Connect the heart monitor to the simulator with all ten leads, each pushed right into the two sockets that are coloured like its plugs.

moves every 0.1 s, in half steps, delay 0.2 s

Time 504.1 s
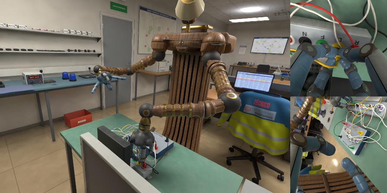C518 R433578548557536426507588548024t500478663i646500657m500522663r357500660e460564679 L499647420491599492598511519005t500513676i515499675m502488676r490503675e609561427

L504524502
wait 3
L502514501t500483489i476501484m498526481r524497483
L502512501t500494495i488501493m498513491r510497492
L504510502t500506501i502501501m498496500r493496501
L504508502t500510503i507501504m498490503r487496504
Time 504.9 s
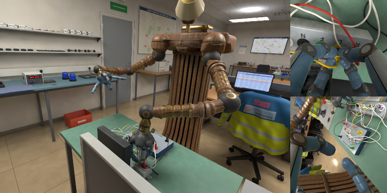C518 R433578548557536426507588548024t500478663i646500657m500522663r357500660e460564679 L499649420491599492598511519005t500513676i515499675m502488676r490504675e609561427

L503504499t500511504i509501505m498489504r486496505
L503496499t500509503i509501504m499490503
L505478503t500507502i508500503m500496501r496500501
L507462504t500507501i509500502m500497500r498500500
L509442500501500498500t500510501i509500501m500493500r493500500
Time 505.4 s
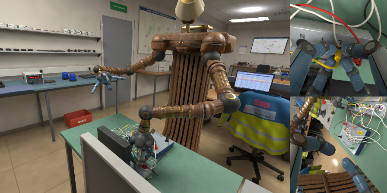C518 R433578547557536426507587548024t500478663i646500657m500522663r357500660e460564679 L499649420491599492598510519028t500524679i522500679m500476679r476500679e609561427

L510426499503500495500t500506499i507500499m500492500r492500500e495460484
L513412498507500492500t500502499i504500499m500494500e493448480
L516404500509500491500i501500499e490448481
L528404499510500490500e498452483
L542412498509500491500t500497500i497500500m500502500r503500500e513456484
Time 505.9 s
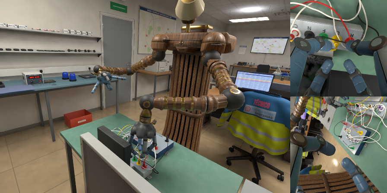C518 R433578548557536426507588548024t500478663i646500657m500522663r357500660e460564679 L502630421494600495598506519044t500532679i532500679m500469679r469500679e610551423

L567440498506500494500t500497499i495500498m500504498r505500498
L590470499t500492497i487500495m500513495r513500495
L598484499t500498499i497500499m500503499r503500499
L600486500t500494498i492500497m500508497r508500497
L600486500t500502501i503500502m500497502r497500502e589494507
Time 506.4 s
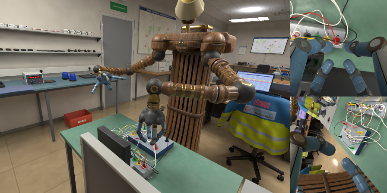C518 R433578548557535426507588548024t500478663i646500657m500522663r357500660e460564679 L518614421499600499598501519031t500527677i524500676m500476676r476500676e626545421

L600486500t500503502i505500503m500495503r495500503e587492511
L600486500e587492515
L600488500e587492520
L600486500e587490524
L598486501i501500500
